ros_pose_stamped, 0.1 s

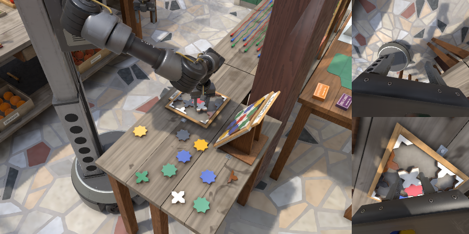R 500 -188 845, 0 0 -100, -100 1 0, 46. L 319 378 984, 0 0 -100, 95 -30 0, 80. Base. Camera 192 -1136 1879, 13 65 -75, 98 -19 0
right_pose: {position: {x: 0.4996, y: -0.1882, z: 0.8449}, orientation: {x: -0.703, y: 0.711, z: 0.000, w: 0.001}}
right_gripper: {position: 0.0458}
left_pose: {position: {x: 0.3188, y: 0.3785, z: 0.9835}, orientation: {x: 0.807, y: 0.591, z: -0.003, w: 0.001}}
left_gripper: {position: 0.0797}
base: {forward: 0.0000, left: 0.0000, turn_left: 0.000}

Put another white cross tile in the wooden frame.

right_pose: {position: {x: 0.4998, y: -0.1881, z: 0.8437}, orientation: {x: -0.703, y: 0.711, z: 0.000, w: 0.001}}
right_gripper: {position: 0.0356}
left_pose: {position: {x: 0.3189, y: 0.3790, z: 0.9834}, orientation: {x: 0.807, y: 0.591, z: -0.003, w: 0.001}}
